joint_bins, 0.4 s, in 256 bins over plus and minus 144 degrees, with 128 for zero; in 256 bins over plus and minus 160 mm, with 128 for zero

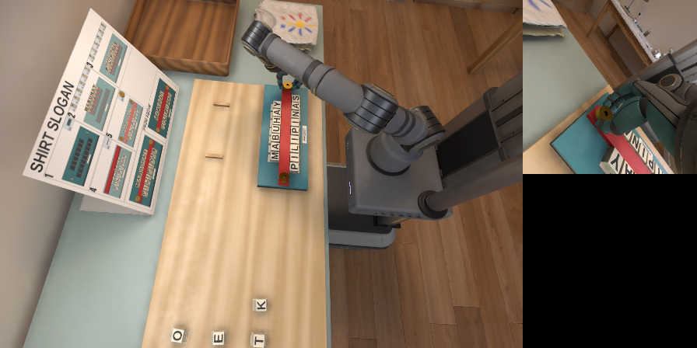R joints 154 -52 110 78 19 105 125, 411 -153 62, 0 1 -100, -98 -19 0, 25, tips 13 20 105, 20 58 105, 5 56 105. Torso joints 358. Base. Camera 498 425 739, -4 -38 -93, -100 -7 7

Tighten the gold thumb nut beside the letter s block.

110 141 124 146 111 102 106 93 128 126 128 128 127 128 128 129 128 127 128 128 128
